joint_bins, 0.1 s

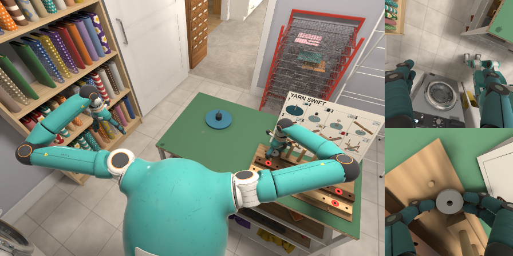R joints 82 100 -68 113 -87 72 -101, 443 -410 8, 3 -3 -100, 72 -69 4, 48, tips 0 -33 129, 12 32 130, -12 32 130. L joints 124 129 -76 127 -64 102 -61, 301 428 210, 0 0 -100, 0 -100 0, 126, tips 0 75 145, 12 -74 147, -12 -74 147. Torso joints 383. Base. Camera -248 -149 955, 64 17 -75, 21 -98 -5

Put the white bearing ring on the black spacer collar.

128 128 128 128 128 128 128 98 128 128 128 128 128 128 128 128 128 128 128 128 128 128 128 128 255 128 128 128 128 128 128 128 128 128 128 128 128 128
